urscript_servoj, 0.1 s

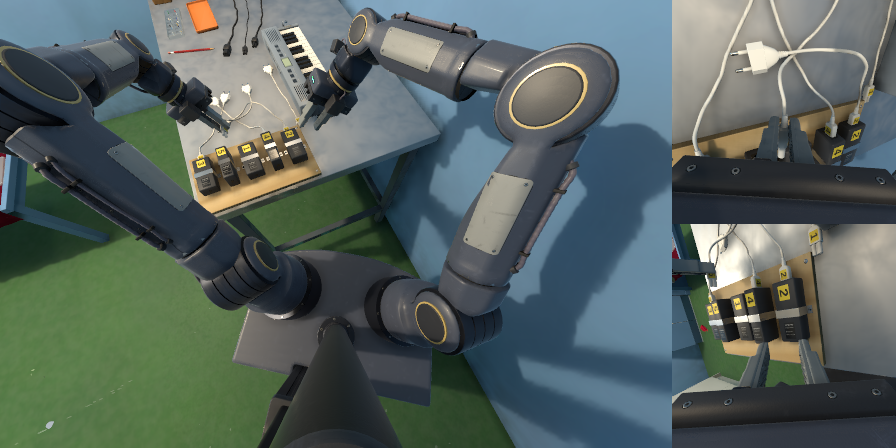R joints -23 47 18 73 5 62 8, 456 160 130, -17 56 -81, 39 -72 -58, 34. L joints 40 25 7 79 7 72 -9, 457 430 65, 15 -42 -89, 45 -78 44, 11. Torso joints 384. Camera 28 12 571, 35 7 -93, 19 -98 0
servoj([-0.3975, 0.8222, 0.3145, 1.2678, 0.0893, 1.0768, 0.1438]) # right
rq_move(177) # right
servoj([0.6980, 0.4328, 0.1171, 1.3791, 0.1163, 1.2596, -0.1516]) # left
rq_move(230) # left
set_torso([0.384])

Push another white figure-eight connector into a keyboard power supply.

servoj([-0.5243, 0.7726, 0.1993, 1.2502, -0.1042, 1.2382, 0.2086]) # right
servoj([0.5523, 0.3920, 0.0264, 1.4715, -0.1231, 1.1343, 0.0608]) # left
rq_move(255) # left
